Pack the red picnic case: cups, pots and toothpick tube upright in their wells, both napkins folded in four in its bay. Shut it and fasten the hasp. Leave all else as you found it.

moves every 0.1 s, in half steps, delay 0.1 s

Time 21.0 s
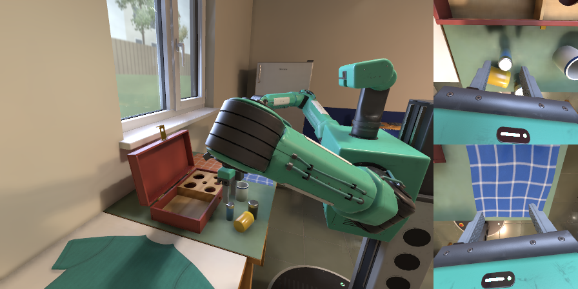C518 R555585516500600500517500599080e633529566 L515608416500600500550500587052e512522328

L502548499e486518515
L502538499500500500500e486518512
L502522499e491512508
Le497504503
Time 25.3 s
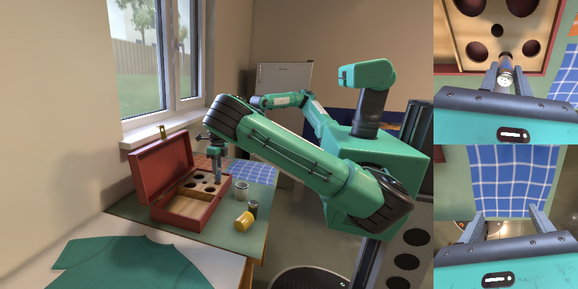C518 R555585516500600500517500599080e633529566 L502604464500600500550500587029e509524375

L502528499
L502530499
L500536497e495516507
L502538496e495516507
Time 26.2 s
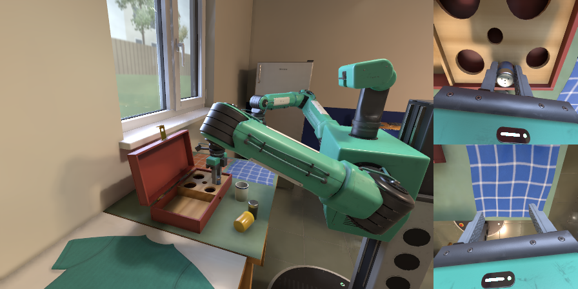C518 R555585516500600500517500599080e633529566 L502614464500600500550500587029e507528377

hold
hold
hold
L500482497
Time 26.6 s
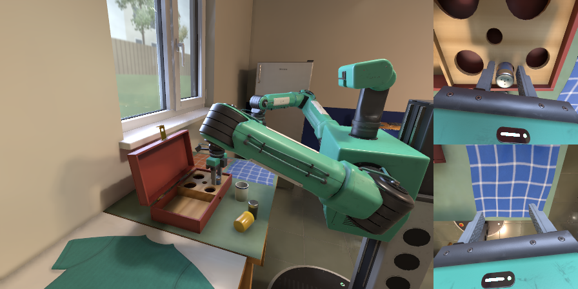C518 R555585516500600500517500599080e633529566 L502614464500600501550499587039e507528376

L500452497
L506430489500494500500
L520424475500482500503e518454474
L536440453500466500509e520446459
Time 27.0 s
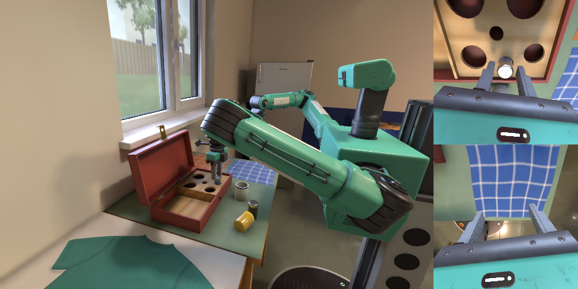C518 R555585516500600500517500599080e633529566 L503604463500600501546499589039e510521372

L551470430500448500500e521448445
L562494418499438498505e523452438
L566500414499434498500e527454440
L566500411499434498506e532454439
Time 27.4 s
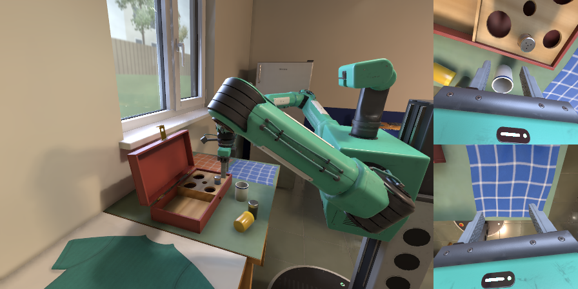C518 R555585516500600500517500599080e633529566 L515598448500600501509499600053e515510359

L568502410500434500500e536454440
L568502413500434500506e541454444
L566502414499434498500e544456447
L558502424499442498503e542464454
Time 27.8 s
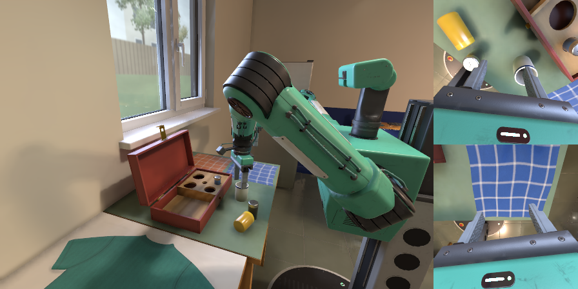C518 R555585516500600500517500599080e633529566 L529599429499600501460499592065e525499346

L544500441499456498500e534472466
L528500462499472498500e521484479
L513500484500488500500e506494492
hold
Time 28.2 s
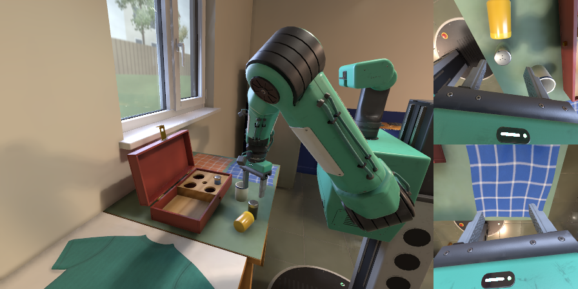C518 R556585516500600500517500599080e633529566 L538600418500600501435499576068e530495340

hold
hold
hold
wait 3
L502522496500500500494
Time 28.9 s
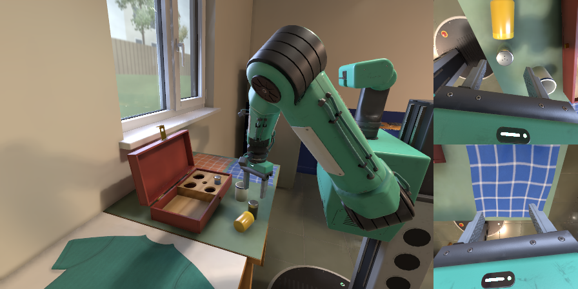C518 R555585516500600500517500599080e633529566 L537600419500600501435499576068e530495340

L499546493500500500492
L499556493
L500552494e470526523
L502548496e462538514
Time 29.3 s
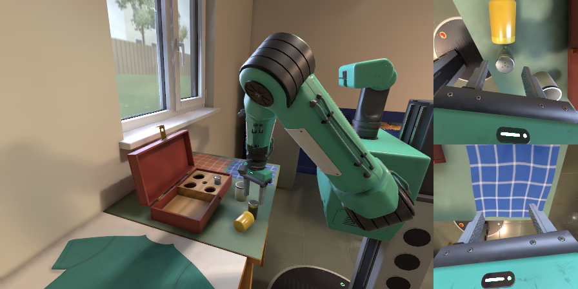C518 R555585516500600500517500599080e633529566 L537609418500600501435500576060e525499345

L502540496e461544507
L502522499e476530502
L502506499
hold
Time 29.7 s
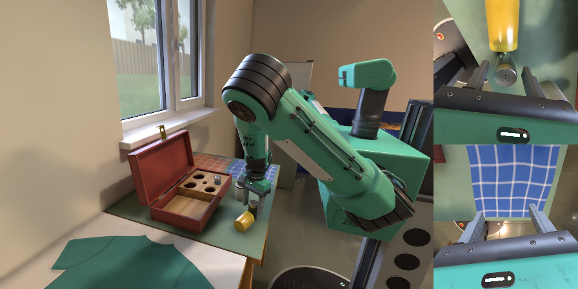C518 R555585516500600500517500599080e633529566 L537617418500600501435499576060e520504346

L503498497500500500469
hold
hold
hold
